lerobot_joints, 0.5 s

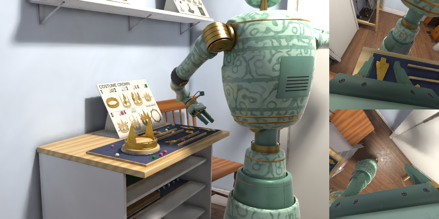R joints 49 86 -25 115 150 -140 83, 351 -448 370, 0 0 -100, 0 -100 0, 110. L joints 61 10 -83 45 148 -112 95, 388 48 60, -69 -38 -61, -48 88 0, 56. Torso joints 370. Base. Camera -1169 1087 438, 88 -44 -17, -44 -90 0
{"right_j1.pos": 49.5, "right_j2.pos": 85.6, "right_j3.pos": -24.6, "right_j4.pos": 115.2, "right_j5.pos": 149.5, "right_j6.pos": -140.1, "right_j7.pos": 82.6, "right_grip.pos": 100, "left_j1.pos": 60.6, "left_j2.pos": 10.2, "left_j3.pos": -83.3, "left_j4.pos": 45.4, "left_j5.pos": 147.9, "left_j6.pos": -112.4, "left_j7.pos": 94.9, "left_grip.pos": 51, "t1.pos": 370.2, "forward.pos": 0.0, "left.pos": 0.0, "turn_left.pos": 0.0}

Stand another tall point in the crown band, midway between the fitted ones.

{"right_j1.pos": 49.5, "right_j2.pos": 85.6, "right_j3.pos": -24.6, "right_j4.pos": 115.1, "right_j5.pos": 149.5, "right_j6.pos": -140.1, "right_j7.pos": 82.5, "right_grip.pos": 100, "left_j1.pos": 58.4, "left_j2.pos": 8.5, "left_j3.pos": -83.1, "left_j4.pos": 42.3, "left_j5.pos": 145.5, "left_j6.pos": -110.7, "left_j7.pos": 91.7, "left_grip.pos": 51, "t1.pos": 370.2, "forward.pos": 0.0, "left.pos": 0.0, "turn_left.pos": 0.0}
